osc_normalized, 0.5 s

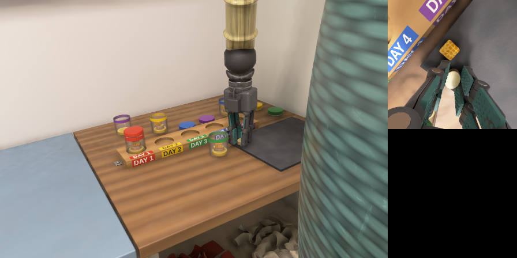R 650 -298 29, 0 0 -100, -95 -31 0, 20. Base. Camera 16 326 447, 74 -54 -40, -61 -79 -8

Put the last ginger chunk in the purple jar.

[0.064, 0.039, 0.325, 0.001, -0.003, 0.091, 0.67, 0.000, 0.000, 0.000]
